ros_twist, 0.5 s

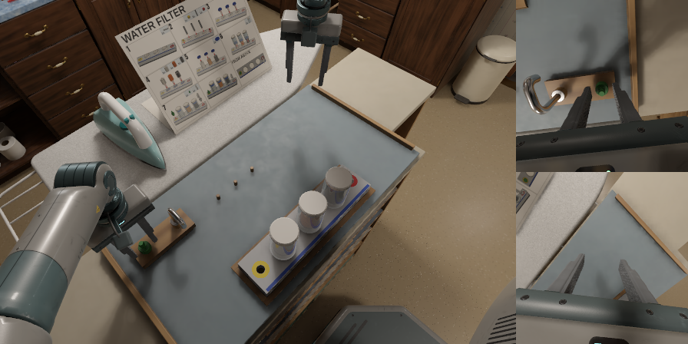R 700 -251 177, 0 0 -100, -83 -55 0, 70. L 687 305 58, 0 0 -100, 0 100 0, 43. Base. Camera 303 285 738, 41 -37 -83, -70 -71 -3

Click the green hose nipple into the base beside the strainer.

right_twist: {linear: {x: 0.000, y: 0.000, z: 0.000}, angular: {x: 0.00, y: 0.00, z: 0.00}}
right_gripper: {position: 0.070}
left_twist: {linear: {x: -0.001, y: 0.000, z: -0.010}, angular: {x: 0.00, y: 0.00, z: 0.00}}
left_gripper: {position: 0.043}
cmd_vel: {linear: {x: 0.000, y: 0.000}, angular: {z: 0.000}}
